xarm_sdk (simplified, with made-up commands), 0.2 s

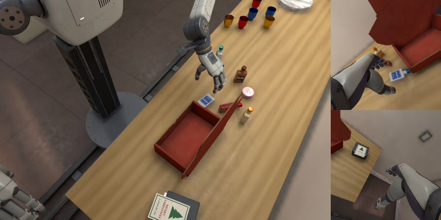R 408 -473 313, 0 0 -100, 100 0 0, 96, tips 15 -12 123, 21 106 124, 4 106 125, -13 107 122, -28 104 102. L 484 185 120, 0 -7 -100, -100 2 0, 77, tips 15 -1 125, 21 -93 126, 4 -93 125, -12 -93 122, -27 -93 108. Base. Camera 705 -334 823, -33 39 -86, 76 65 0
right.set_servo_cartesian([408.5, -473.1, 313.3, 180.0, 0.0, 90.0])
right.set_gripper_position(850)
right.move_thumb(14.9, -12.0, 123.1)
right.move_index(21.1, 105.6, 124.2)
right.move_middle(3.9, 106.3, 125.3)
right.move_ring(-12.6, 106.7, 121.6)
right.move_little(-28.1, 104.4, 102.2)
left.set_servo_cartesian([483.7, 184.6, 119.9, -180.0, -4.1, -91.3])
left.set_gripper_position(681)
left.move_thumb(14.9, -0.8, 124.7)
left.move_index(21.3, -92.7, 125.8)
left.move_middle(3.9, -92.7, 125.0)
left.move_ring(-12.5, -92.8, 121.6)
left.move_little(-27.4, -92.8, 107.9)
base.move(0.0, 0.0, 0.0)

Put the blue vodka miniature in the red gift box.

right.set_servo_cartesian([408.4, -473.0, 313.4, 180.0, 0.0, 90.0])
left.set_servo_cartesian([486.8, 181.6, 111.9, -179.9, -2.6, -92.8])
left.set_gripper_position(684)
left.move_thumb(15.0, -0.8, 124.7)
left.move_index(21.2, -93.0, 125.8)
left.move_middle(3.9, -93.2, 125.0)
left.move_ring(-12.4, -93.4, 121.5)
left.move_little(-27.8, -94.6, 107.6)
base.move(0.0, -0.1, 0.0)
